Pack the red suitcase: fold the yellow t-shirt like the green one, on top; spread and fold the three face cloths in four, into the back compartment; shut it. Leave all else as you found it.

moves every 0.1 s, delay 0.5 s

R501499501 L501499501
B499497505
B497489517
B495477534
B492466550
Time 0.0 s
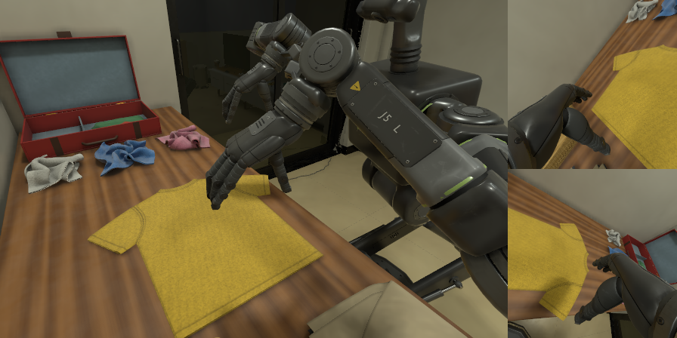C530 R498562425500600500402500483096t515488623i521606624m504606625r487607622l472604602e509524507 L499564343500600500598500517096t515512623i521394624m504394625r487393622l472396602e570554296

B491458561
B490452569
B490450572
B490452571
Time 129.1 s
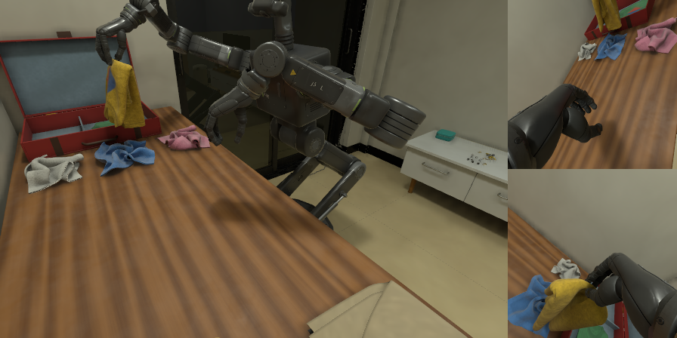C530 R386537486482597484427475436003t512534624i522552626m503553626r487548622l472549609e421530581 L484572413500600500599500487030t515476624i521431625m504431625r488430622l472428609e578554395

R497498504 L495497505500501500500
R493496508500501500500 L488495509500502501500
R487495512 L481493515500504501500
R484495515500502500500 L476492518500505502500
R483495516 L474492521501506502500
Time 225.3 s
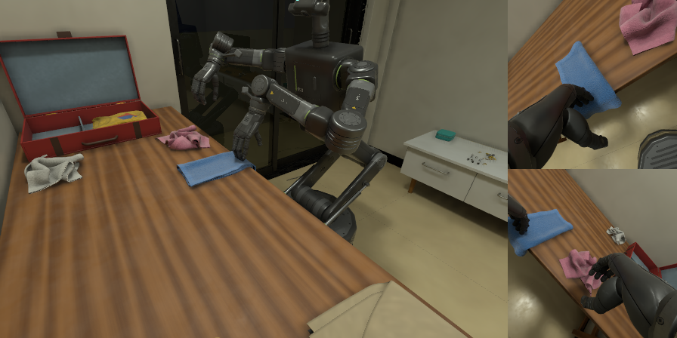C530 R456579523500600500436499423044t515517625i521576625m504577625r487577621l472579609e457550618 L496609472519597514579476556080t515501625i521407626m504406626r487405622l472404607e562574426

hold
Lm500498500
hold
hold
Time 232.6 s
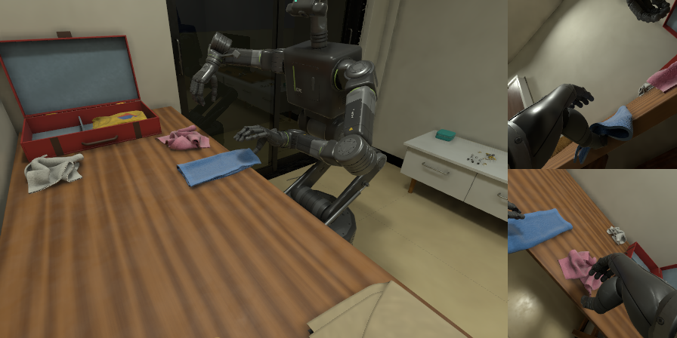C530 R455579523500600500436500423044t515517625i521576625m504577625r487577621l472579609e456550617 L492606469423541451537591518076t515498625i521408626m504408626r487408622l472407608e575592429

L502502501t500496500i500503500m500505500r500505500
L502502501t500496500i500503500m500505500r500505500l500505500e498499500
L502502501t500496500m500506500r500505500l500505500
Lt500496500i500503500m500506500r500505500l500505500
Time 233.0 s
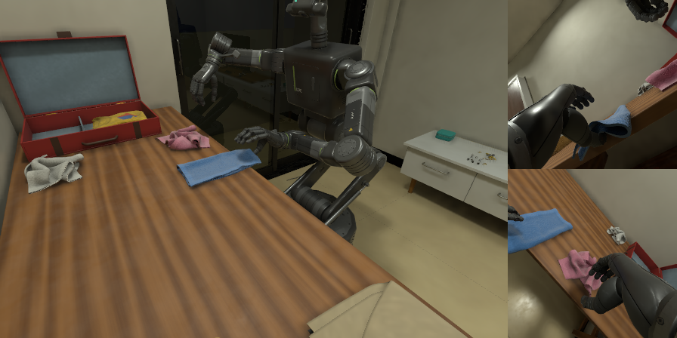C530 R455579523500600500436500423044t515517625i521576625m504577625r487577621l472579609e456550617 L492607469423541451537591518067t515494625i521411626m504413626r487413622l472415609e575593429

L502502501t500496500i500503500m500506500r500505500l500505500
L502502500t500496500i500504500m500506500r500505500l500505500
L502502501t500496500i500504500m500506500r500505500l500505500
L502502501t500495500i500504500m500506500r500505500l500505500
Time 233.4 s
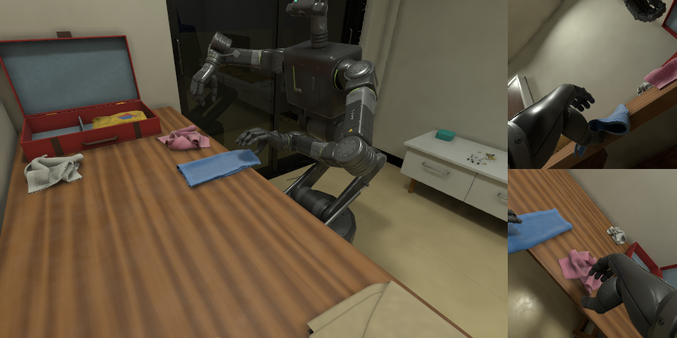C530 R455579523500600500436500423044t515517625i521576625m504577625r487577621l472579609e456550617 L492608470423541451537591518058t515490625i521414626m504419626r487419622l472420609e575594429

L502502501t500495500i500505500m500506500r500506500l500505500
L502502500t500495500i500506500m500506500r500505500l500505500
L502501501t500495500i500506500m500506500r500506500l500506500
L502501501t500495500i500507500m500506500r500506500l501506500
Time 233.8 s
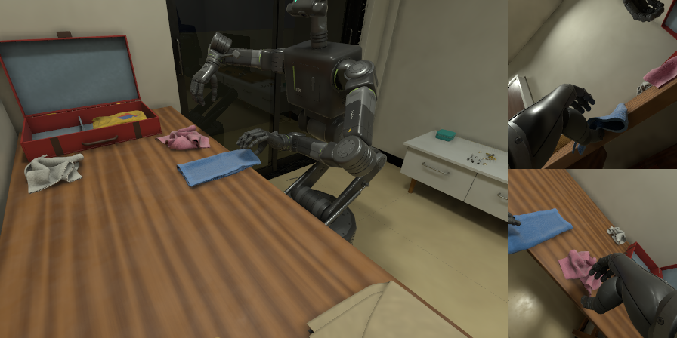C530 R455579523500600500436500423044t515517625i521576625m504577625r487577621l472579609e456550617 L493609470423541451537591518049t515486625i521418626m504426626r487425622l472426609e575594430

L502502501t500495500i500507500m500506500r500506500l501506500
Lt500494500i500507500m500506500r500506500l500506500
L502502501t500494500i500507500m500506500r500506500l500505500e506506502
L502502501t500494500i500507500m500506500r500506500l500505500e508508503
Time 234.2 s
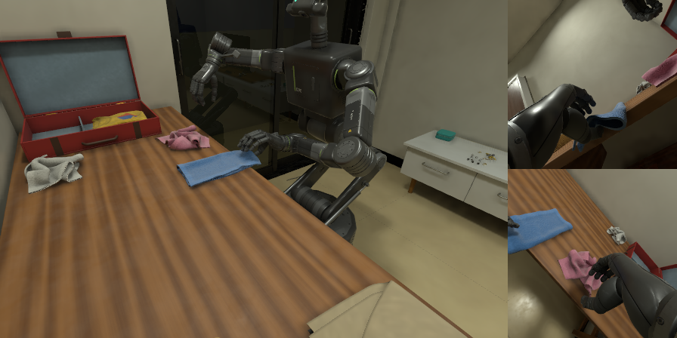C530 R455579523500600500436500423044t515517625i521576625m504577625r487577621l472579609e456550617 L493610470423541451537591518038t515481625i521422626m504433626r487431622l472432609e575594430

Lt500494499i500507499m500506499r500506500l500506500e508507503
L501501500t500494499i500507499m500506499r500506500l500506500
L501501500t499494500i500506500m500506500r500506500l500506500
L501501501i500505500m500505500r500506500l500505500
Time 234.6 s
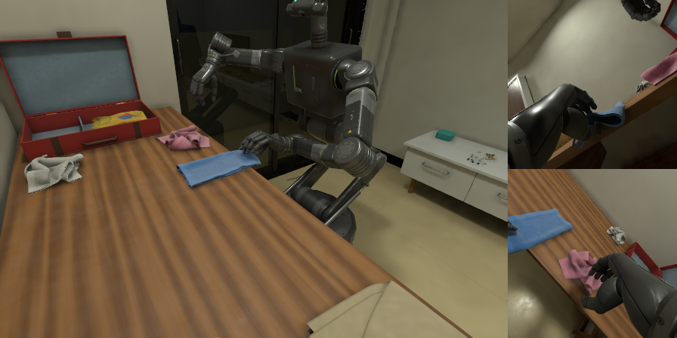C530 R455579523500600500436500423044t515517625i521576625m504577625r487577621l472579609e456550617 L494611470423541451537591518023t515475625i521432626m504441626r487439622l473440609e575595430

Lt500495500i500505500m500505499r500505499
Lt500492499i500507499
Lt500495499
Li500507499m500503498r500501500
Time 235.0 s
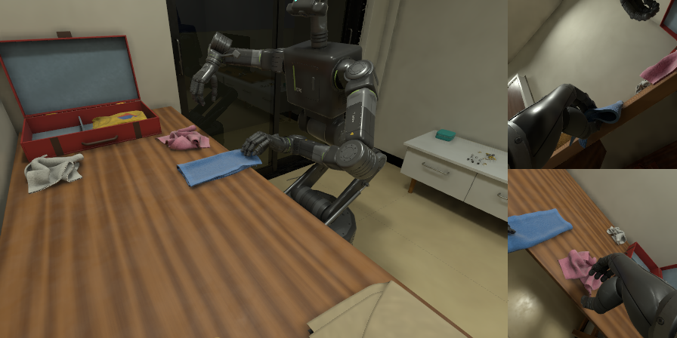C530 R455579523500600500436500423044t515517625i521576625m504577625r487577621l472579609e456550617 L494612470423541450537591518009t516468624i521440625m504448626r487446622l472446610e578597431

L501499500i500507499
Li500507498
Lt501488497i499504498m501505498
Lt501482495i499505498m501507497
